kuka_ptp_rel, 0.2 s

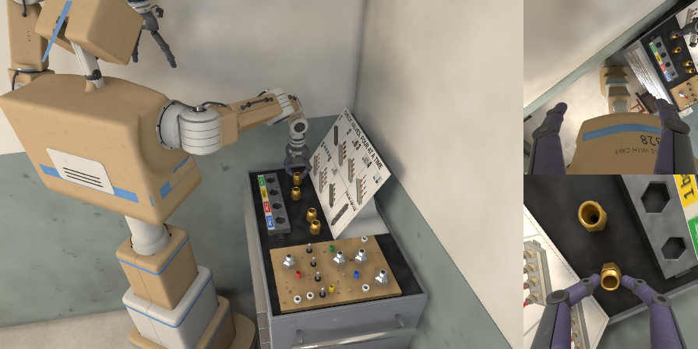R joints 80 18 -129 39 -54 24 33, 491 -349 44, 0 0 -100, 0 100 0, 28, tips 0 -22 146, 0 22 147. L joints 167 -5 -127 87 -42 79 -79, 296 60 535, 0 0 -100, 0 -100 0, 126, tips 0 75 146, 0 -74 147. Torso joints 754. Base. Camera -552 -729 941, 69 36 -63, 42 -91 -6

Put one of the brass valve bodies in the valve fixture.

R: GRIP(7.9)
R: SET_thumb({thumb_x 0.0, thumb_y 9.1, thumb_z -4.9})
R: SET_index({index_x 0.0, index_y -14.9, index_z -7.8})
